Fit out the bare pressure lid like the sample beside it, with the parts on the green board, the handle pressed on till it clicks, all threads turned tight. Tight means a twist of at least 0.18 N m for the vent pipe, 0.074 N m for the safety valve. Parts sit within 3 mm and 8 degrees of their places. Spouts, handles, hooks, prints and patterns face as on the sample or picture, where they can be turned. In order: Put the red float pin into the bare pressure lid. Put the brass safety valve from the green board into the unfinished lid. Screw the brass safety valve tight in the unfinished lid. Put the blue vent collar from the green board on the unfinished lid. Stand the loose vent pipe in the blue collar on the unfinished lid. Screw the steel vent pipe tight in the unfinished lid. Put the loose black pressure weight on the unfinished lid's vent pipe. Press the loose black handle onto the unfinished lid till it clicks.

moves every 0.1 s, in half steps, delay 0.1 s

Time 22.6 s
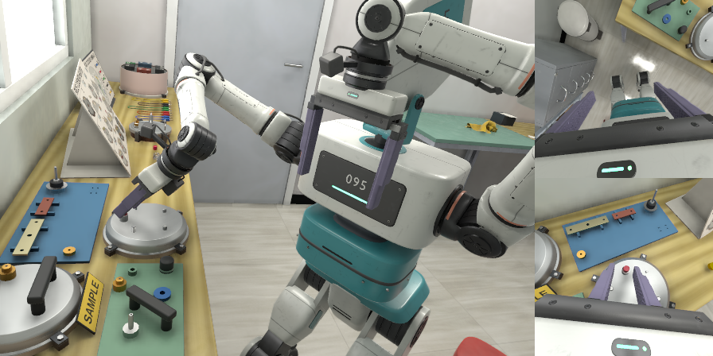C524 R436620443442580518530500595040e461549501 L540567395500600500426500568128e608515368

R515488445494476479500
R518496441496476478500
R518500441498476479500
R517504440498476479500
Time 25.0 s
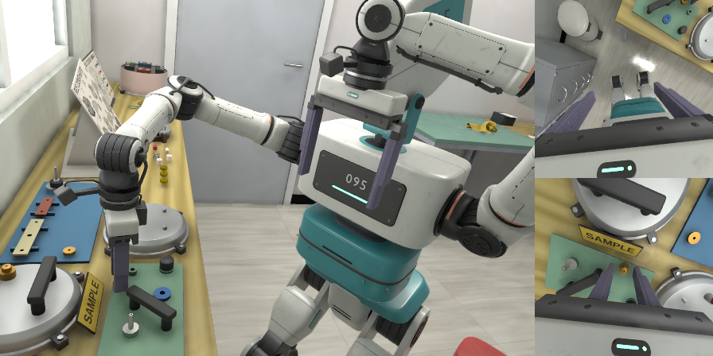C524 R449634398500600500458500591040e459559472 L540567395500600500426500568128e608514368

R500514500
R500504500
hold
R500500500500500500482
hold
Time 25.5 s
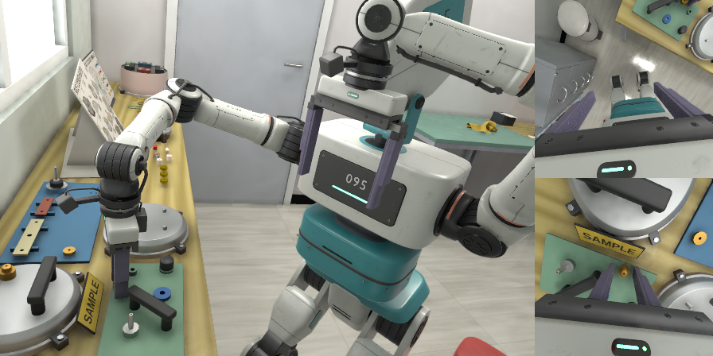C524 R449637398500600500458500591040e458560472 L540567395500600500426500568128e608514368

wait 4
R500500500500500500497
hold
hold
R501484502
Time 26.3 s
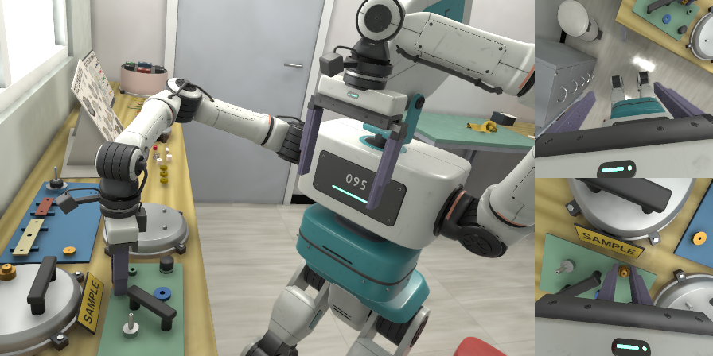C524 R449637398500600500458500591025e458560472 L540567395500600500426500568128e608514368

R500464504
R496444517500494500500e506472519
R494434533500488500500
R489438560500484500500
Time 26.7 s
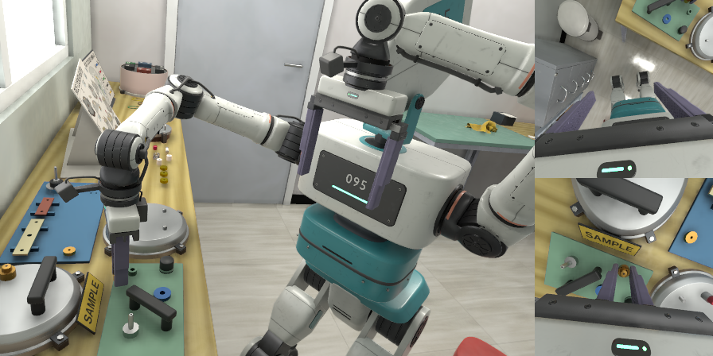C524 R448630400500600500456500590025e459557474 L540567395500600500426500568128e608515368

R487452581500482500500
R483470593500480500500
R483482597502478499500
R482488600502480499500
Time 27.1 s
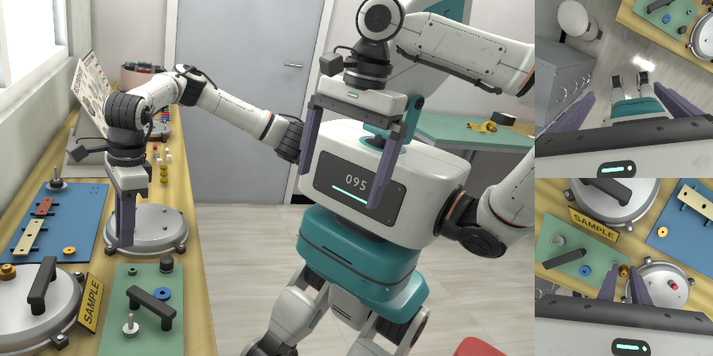C524 R446619416499600499445500583025e458555490 L540566395500600500426500568128e608515368

R482492600502480499500
R482494600502480499500e513524587
R483498599502480499500e518526583
R485504592502480499500
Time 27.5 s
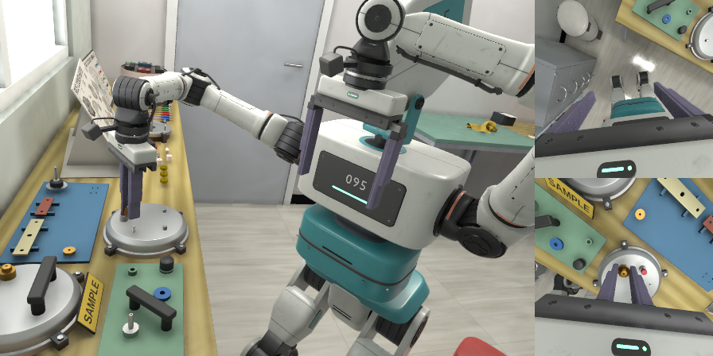C524 R442617437500600500432500574025e459560510 L540567395500600500426500568128e608515368

R484512584502482499500
R487522565502486499500
R492528546500488500500
R497530525
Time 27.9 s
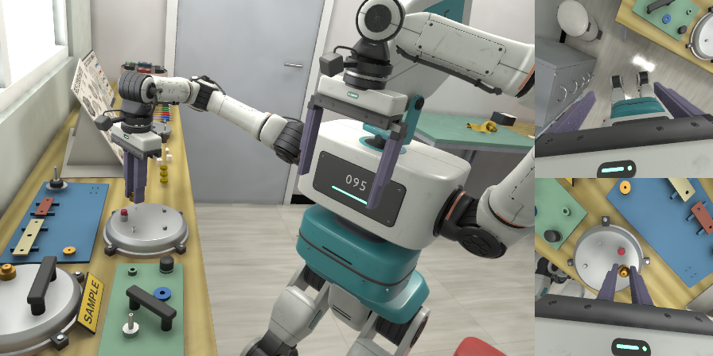C524 R438620455500600499423500564025e464568525 L540566395500600500426500568128e608515368

R498524512503496501500
R499514503
hold
hold
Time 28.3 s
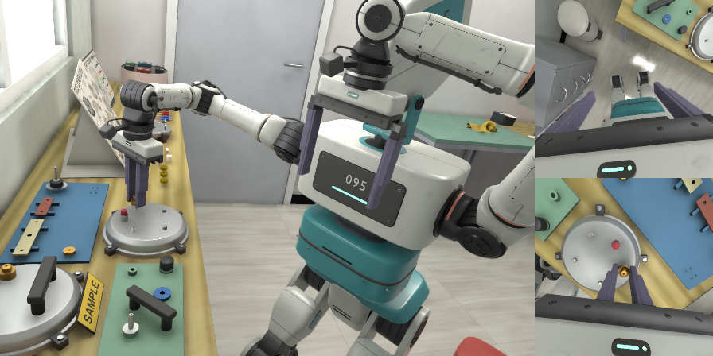C524 R438625459500600500421499561025e465571528 L540567395500600500426500568128e608515368

hold
R500502500
R500506500
R500510500
R500512500
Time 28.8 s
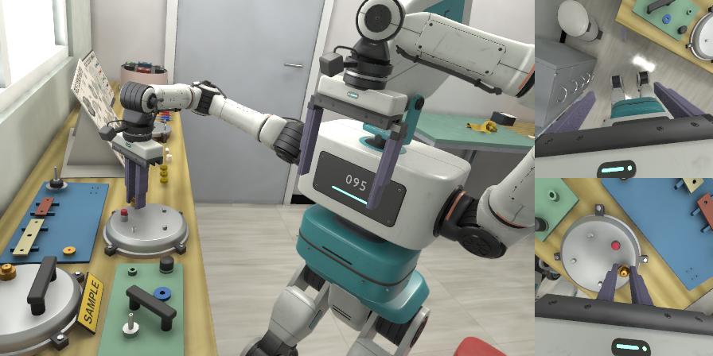C524 R438626459499600500421499561025e465571528 L540567395500600500426500568128e608515368

R500510500
R500508500
hold
R500502500
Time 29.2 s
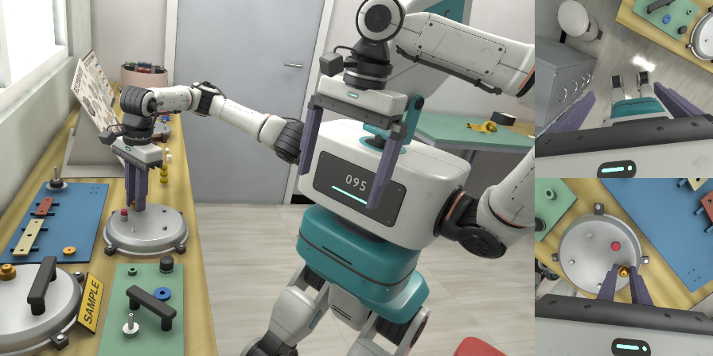C524 R438628459500600500421500561025e465572528 L540566395500600500426500568128e608515368

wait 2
R500502500500544500500
R500502500500590500500
R500502500498608501500e503494503
R500502500498610501500
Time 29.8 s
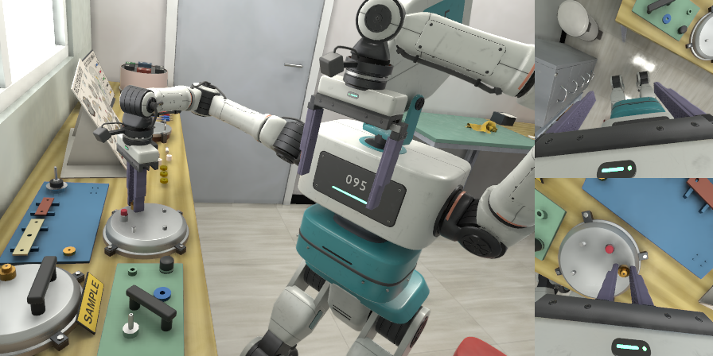C524 R438628459500600500444500583025e465572528 L540567395500600500426500568128e608515368

R500502500500610500500
R500502500499608498500
R500502500499608498500
R500502500500608500500
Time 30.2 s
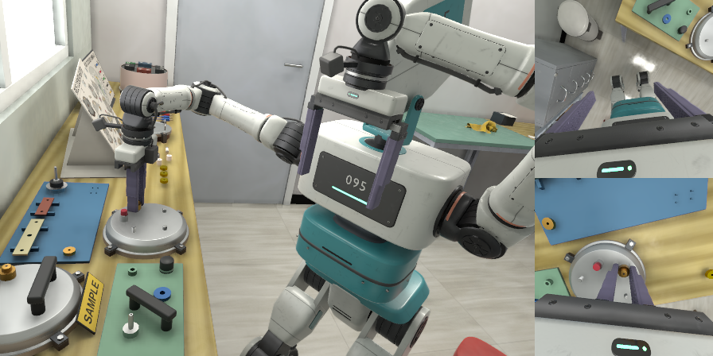C524 R438628459500600500522500598025e465571528 L540566395500600500426500568128e608515368

R500502500500608500500
R500502500500608500500
R500502500500608500500e501498502
R500502500500608500500
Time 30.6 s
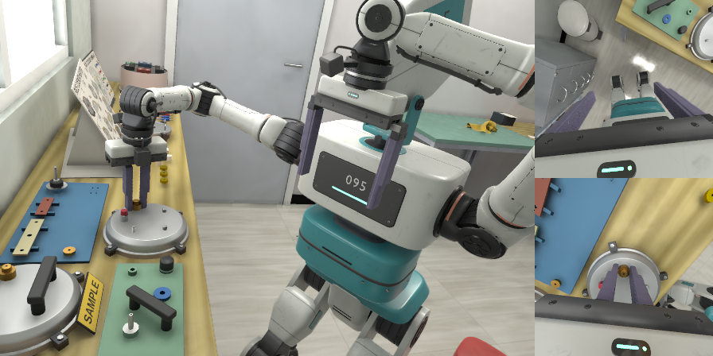C524 R438628459500600500586500552025e465572528 L540566395500600500426500568128e608515368

R500502500500610500500
R500502500500610500500e500498500
R500502500500608500500
R500502500500608500500
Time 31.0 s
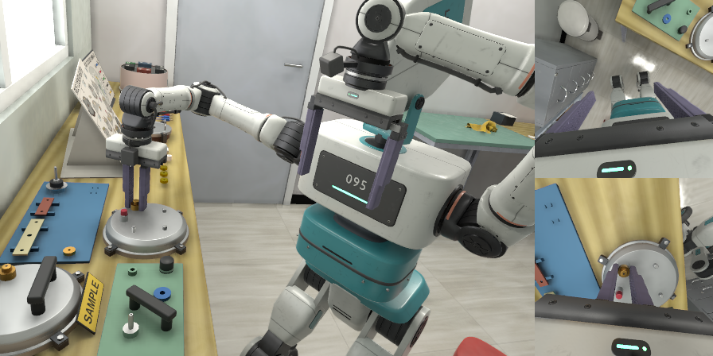C524 R438628459500600500596500473025e465571528 L540566395500600500426500568128e608514368

R500502500500608500500
R500502500500608500500e503494503
R500502500500608500500
R500502500500610500500
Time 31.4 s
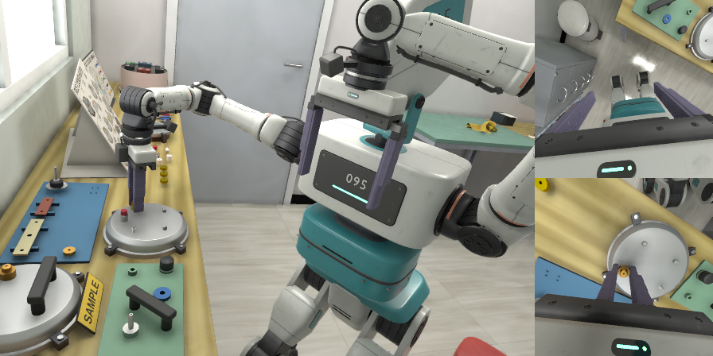C524 R438628459500600500547500412025e465571528 L540567395500600500426500567128e608515368

R500502500500610500500
R500502500500608500500
R500502500500608500500
R500502500500608500500
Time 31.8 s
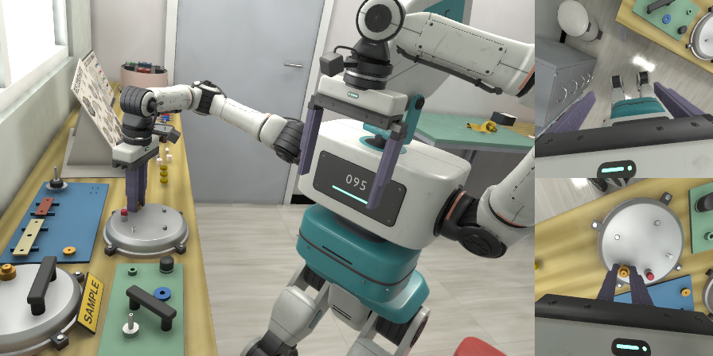C524 R438628459500600500468500405025e465571528 L540566395500600500426500568128e608515368

R500502500500608500500e499496498
R500502500500608500500
R500502500500608500500
R500502500500602500500
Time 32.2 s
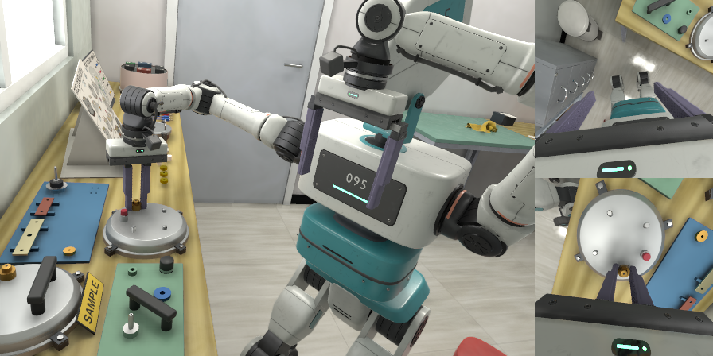C524 R438628459500600500409500458025e465571528 L540566395500600500426500568128e608514368

R500502500500564500500
hold
hold
R500502500500500500500
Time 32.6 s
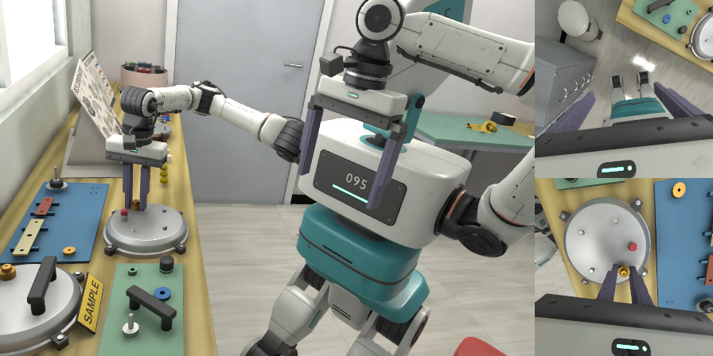C524 R438628459500600500400500506025e465571528 L540567395500600500426500568128e608514368

hold
hold
R500502500500498500509
hold
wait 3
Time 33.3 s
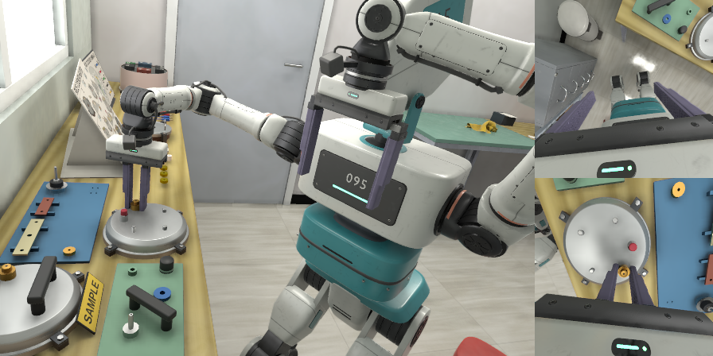C524 R438628459500600500400500506025e465571528 L540567395500600500426500568128e608514368

hold
R500498500500492500500
R500498500500456500500e502492499
R500498500500416500500
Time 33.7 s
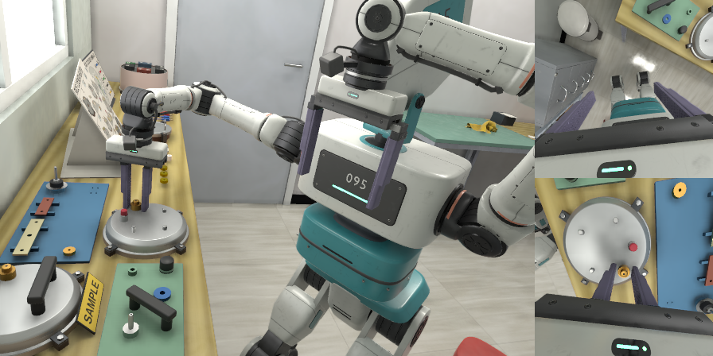C524 R438628459500600500400500503034e465571528 L540566395500600500426500568128e608514368

R500496500500396500500
R501500502500392500500
R498500501500392500500
R500500500500392500500
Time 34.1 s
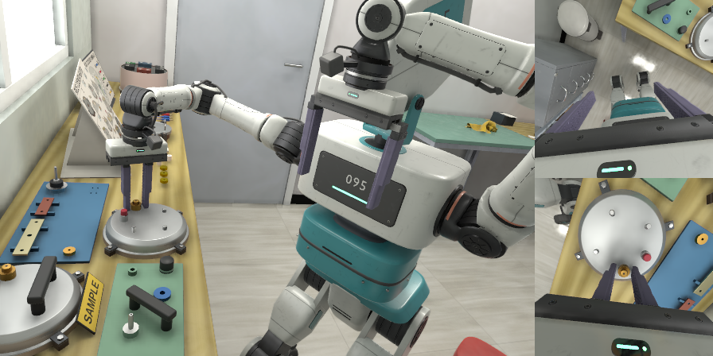C524 R438628459500600500422500438034e465571528 L540566395500600500426500568128e608515368

R500500500500392500500e499498498
R500500500500392500500
R500500500500394500500
R500500500500394500500
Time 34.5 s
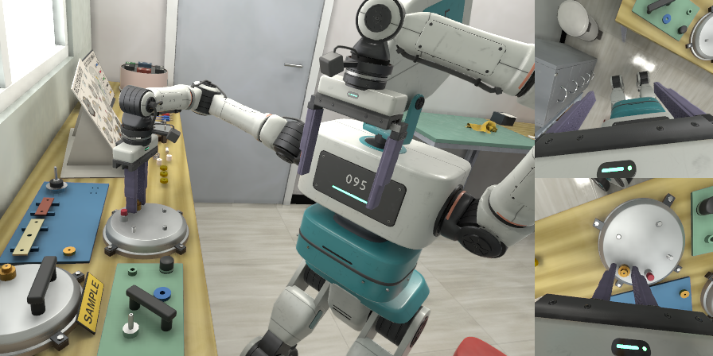C524 R438628459500600500491500400034e465571528 L540566395500600500426500568128e608515368

R500500500500392500500e500498500
R500500500500392500500
R500500500498392501500
R500500500500392500500
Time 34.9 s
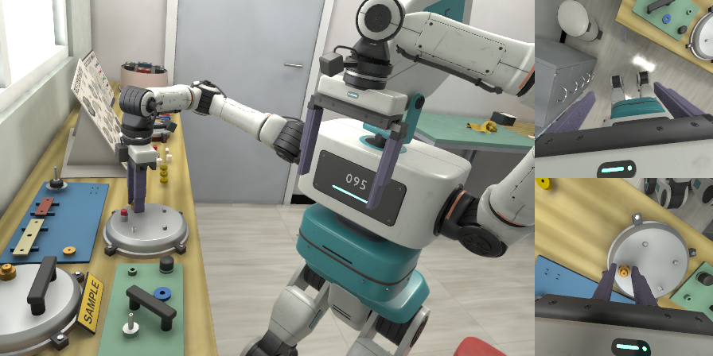C524 R438628459500600501565500424034e465571528 L540566395500600500426500568128e608514368

R500500500500392500500e502494499
R499500498500394500500
R500500500500394500500
R501500502500392500500
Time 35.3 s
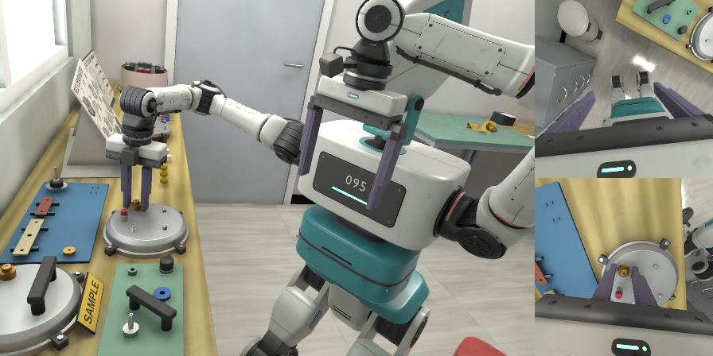C524 R438628459500600500600500494034e465571528 L540567395500600500426500567128e608515368

R500500500500392500500
R500500500500392500500
R500500500500392500500
R500500500500392500500e499496498
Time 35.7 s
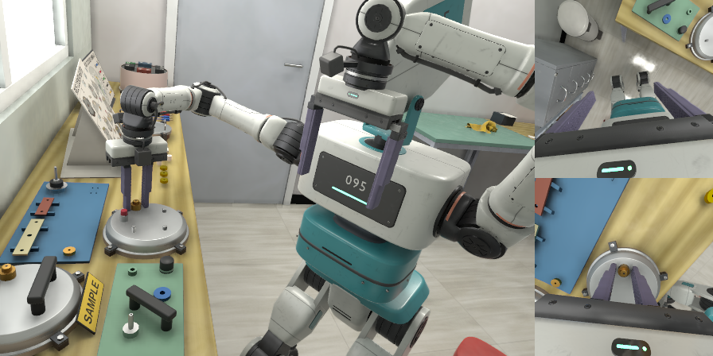C524 R438628459500600500573500568034e465572528 L540566395500600500426500568128e608515368

R500500500500394500500
R500500500500394500500
R500502500500392500500
R500500500500398500488
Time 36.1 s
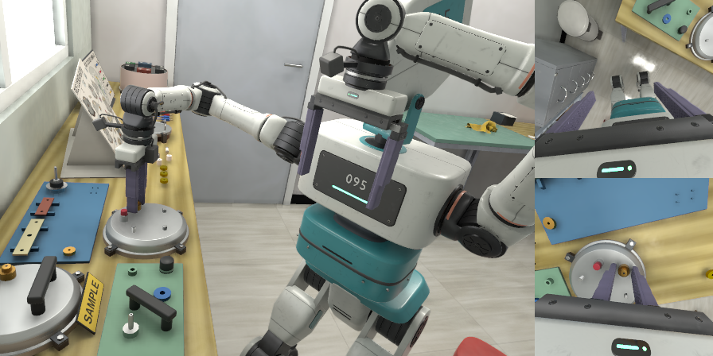C524 R438628459500600500502500600034e465572528 L540567395500600500426500568128e608515368

R500500500500432500500
R498500501500478500500
R498500501500536500500e502490499
R500500500502584499500
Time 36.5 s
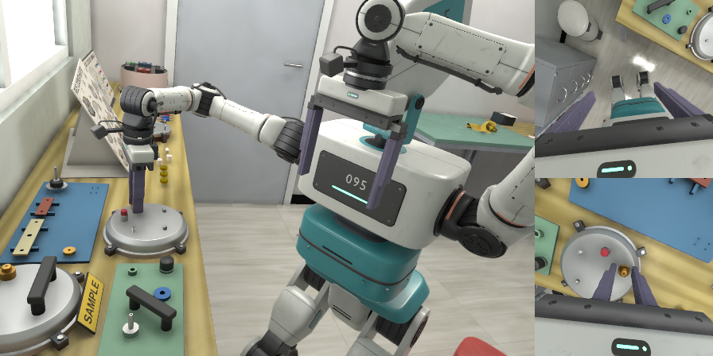C524 R438628459500600499454501589034e465573528 L540567395500600500426500568128e608515368

R500500500502606499500
R500500500500608500500
R500500500501608502495
R500500500500608500500
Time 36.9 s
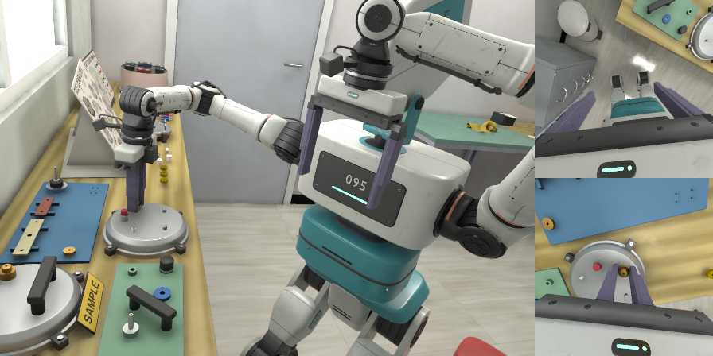C524 R438628459500600500522500597025e465572528 L540566395500600500426500568128e608515368

R500500500500608500500
R500500500500608500500
R500500500500608500500e499496498
R500500500500608500500
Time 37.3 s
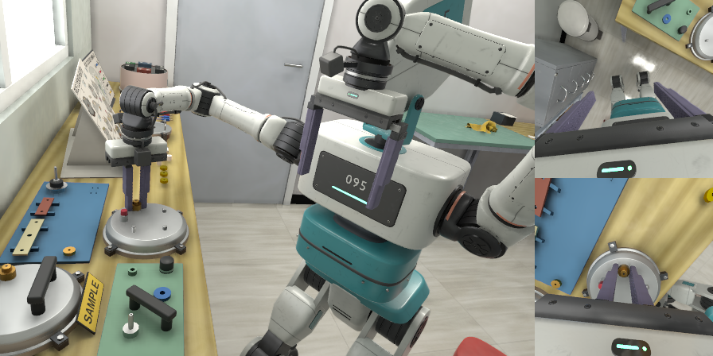C524 R438628459500600500586500551025e465572528 L540566395500600500426500568128e608515368

R500500500500608500500
R500500500500608500500
R500500500500608500500e503492501
R500500500500608500500
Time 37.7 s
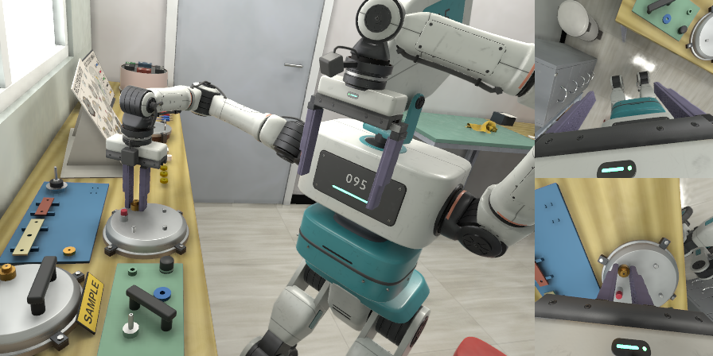C524 R438628459500600500596500473025e465572528 L540567395500600500426500568128e608514368

R500500500500608500500
R500500500500608500500
R500500500500610500500
R500500500500610500500
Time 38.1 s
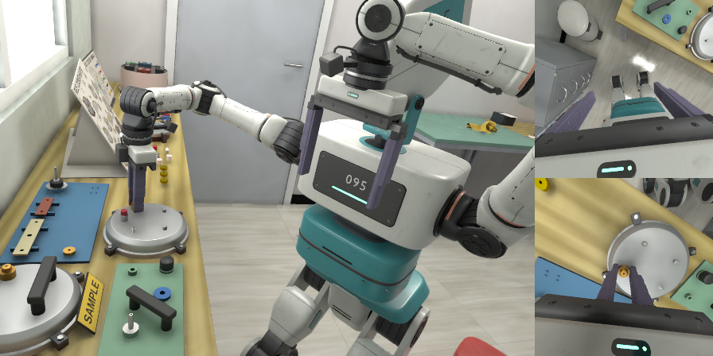C524 R438628459500600500547500412025e465571528 L540566395500600500426500568128e608515368

R500500500500608500500
R500500500500608500500e500496500
R500500500500608500500
R500500500500608500500
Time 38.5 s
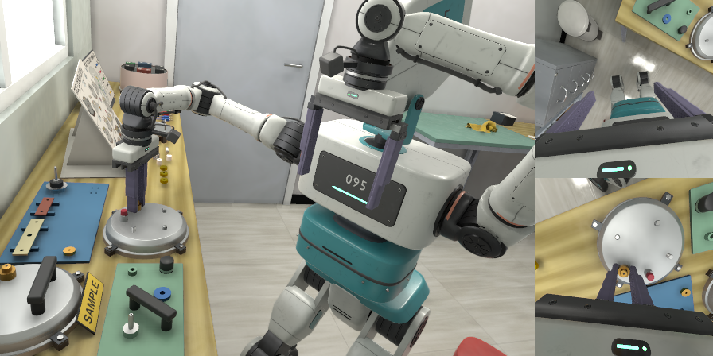C524 R438628459500600500468500405025e465571528 L540566395500600500426500568128e608514368

R500500500500608500500
R500500500500608500500e503494503
R500500500500608500500
R500500500500600500510
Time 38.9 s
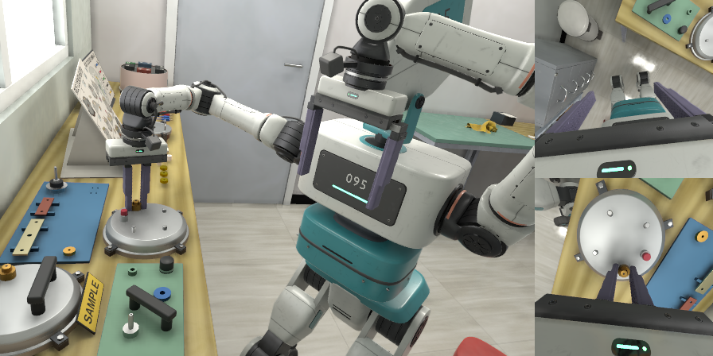C524 R438628459500600500409500458025e465571528 L540567395500600500426500568128e608515368

R500500500500564500508
hold
hold
hold
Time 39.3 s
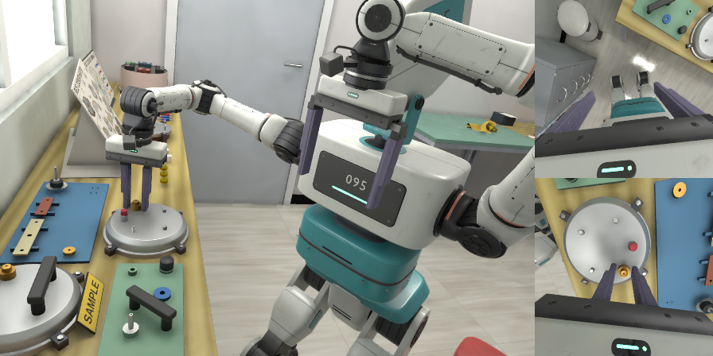C524 R438628459500600500400500505033e465571528 L540566395500600500426500568128e608515368

R500500500500500500500
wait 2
R500500500500456500500
R500500500500410500500
R500500500500394500500
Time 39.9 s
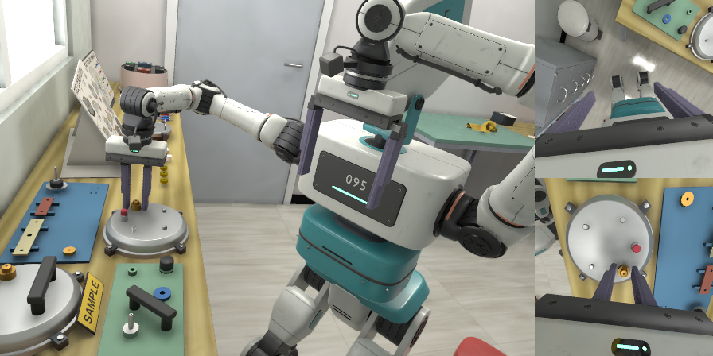C524 R438628459500600500401500483033e465571528 L540567395500600500426500568128e608515368

R500500500500394500500
R500500500500392500500e499498498
R500500500500392500500
R500500500500392500500
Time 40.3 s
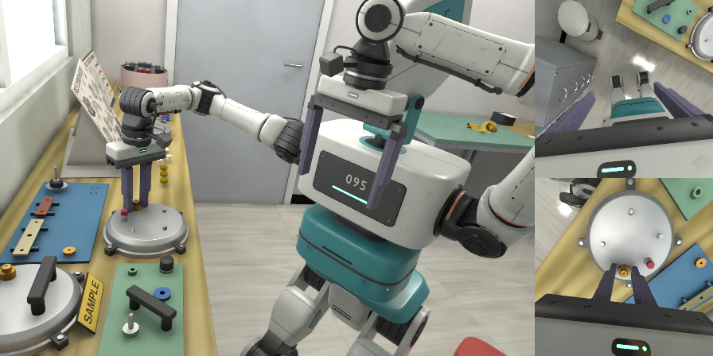C524 R438628459500600500444500417033e465571528 L540566395500600500426500568128e608515368

R500500500500394500500
R498500501500394500500e501498502
R498500501500392500500
R500500500498392501500
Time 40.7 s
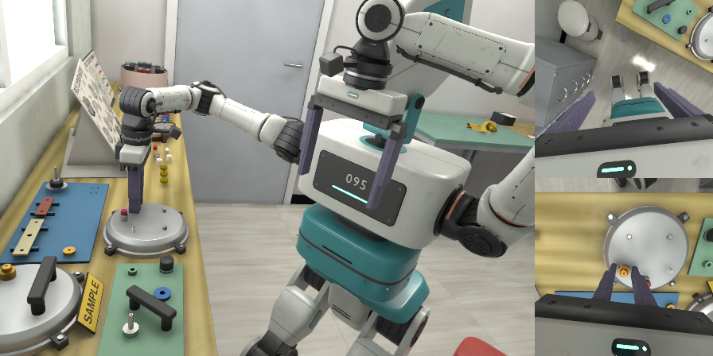C524 R438628459500600500520500402033e465571528 L540566395500600500426500568128e608514368

R500500500500392500500
R500500500500394500500e503494501
R500500500500394500500
R500498500500392500500
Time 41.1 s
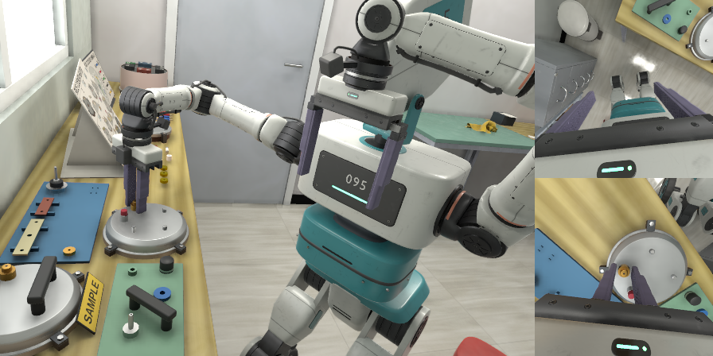C524 R438628459500600500585500447033e465571528 L540567395500600500426500568128e608515368

R500500500500392500500
R500500500500394500500
R500500500500394500500
R500500500500392500500
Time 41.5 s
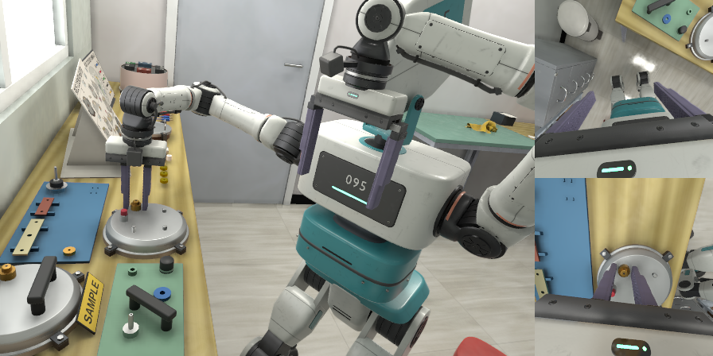C524 R438628459500600500597500524033e465572528 L540566395500600500426500568128e608515368

R500500500500392500500e499498498
R500502500500392500500
R500500500500392500500
R500500500500394500500
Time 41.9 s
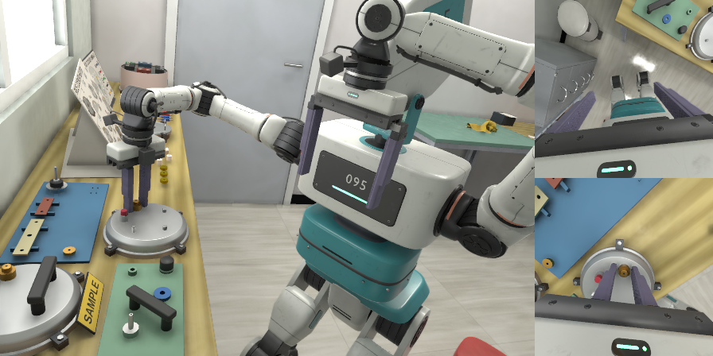C524 R438628459500600500550500587033e465572528 L540567395500600500426500568128e608515368

R500500500500394500500e499498498
R500500500502394499500
R500500500500400500489
R500500500500432500500
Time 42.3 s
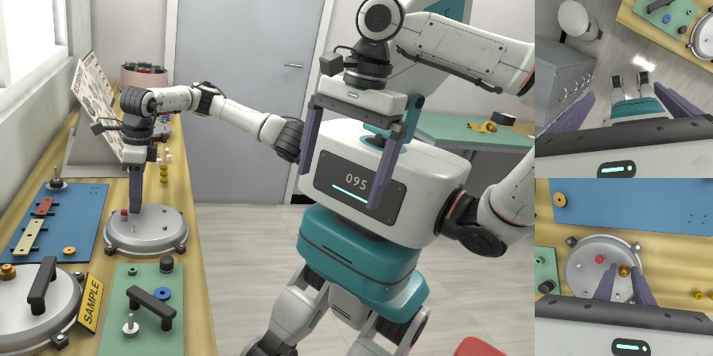C524 R438628459500600500473500596033e465572528 L540567395500600500426500568128e608514368

R500500500500476500500
R500500500500536500500
R500502500500584500500e503492501
R500502500500604500500
